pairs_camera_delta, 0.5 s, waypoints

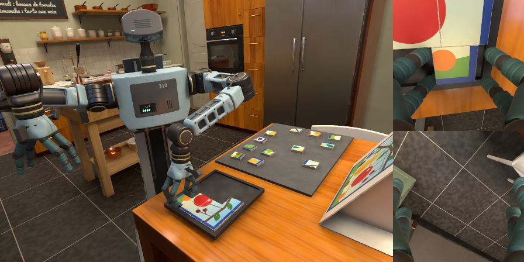R -383 88 599, 9 93 37, 99 -6 -10, 112, tips 19 -66 131, 19 66 131, -19 66 131, -19 -66 131. L -53 224 783, -1 96 26, -71 18 -68, 54, tips 19 35 131, 19 -36 131, -19 -35 131, -19 35 131. Base. Camera 526, -9 -93 -36

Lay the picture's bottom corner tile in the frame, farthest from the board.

R: position x=-1 y=+1 z=+0 index index_x=+0 index_y=+0 index_z=+0 middle middle_x=+0 middle_y=+0 middle_z=+0 ring ring_x=+0 ring_y=+0 ring_z=+0 | L: position x=-8 y=+3 z=-7 rotation rx=-0.1 ry=+0.0 rz=+0.2 grip=-1 thumb thumb_x=+0 thumb_y=+0 thumb_z=+0 index index_x=+0 index_y=+0 index_z=+0 middle middle_x=+0 middle_y=+0 middle_z=+0 ring ring_x=+0 ring_y=+0 ring_z=+0
